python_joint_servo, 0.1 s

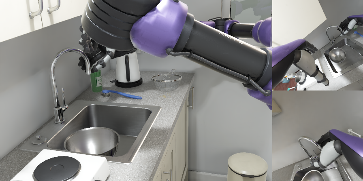R joints 79 56 -73 104 49 -40 108, 945 -273 259, 37 76 -53, 90 -44 0, 83, tips 27 27 218, 37 136 219, 7 136 219, -22 137 213, -48 138 191. L joints 120 23 -80 106 83 -98 81, 663 47 440, 0 0 -100, -100 0 0, 168, tips 26 19 216, 37 -182 218, 7 -183 219, -22 -184 213, -49 -181 180. Torso joints 480. Camera 262 1060 695, 30 -88 -37, -95 -30 -6
right.servo_j([1.380, 0.983, -1.273, 1.813, 0.855, -0.690, 1.889])
right.gripper.move(0.083)
right.move_thumb(0.027, 0.027, 0.218)
right.move_index(0.037, 0.136, 0.219)
right.move_middle(0.007, 0.136, 0.219)
right.move_ring(-0.022, 0.137, 0.213)
right.move_little(-0.048, 0.138, 0.191)
left.servo_j([2.099, 0.407, -1.398, 1.852, 1.448, -1.717, 1.422])
left.gripper.move(0.168)
left.move_thumb(0.026, 0.019, 0.216)
left.move_index(0.037, -0.182, 0.218)
left.move_middle(0.007, -0.183, 0.219)
left.move_ring(-0.022, -0.184, 0.213)
left.move_little(-0.049, -0.181, 0.180)
torso.move(0.480)

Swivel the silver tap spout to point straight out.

right.servo_j([1.362, 0.981, -1.261, 1.906, 0.736, -0.777, 2.027])
right.gripper.move(0.076)
right.move_thumb(0.027, 0.029, 0.218)
right.move_index(0.037, 0.131, 0.219)
right.move_middle(0.007, 0.131, 0.219)
right.move_ring(-0.022, 0.132, 0.213)
right.move_little(-0.048, 0.134, 0.191)
left.servo_j([2.099, 0.408, -1.398, 1.854, 1.447, -1.717, 1.422])
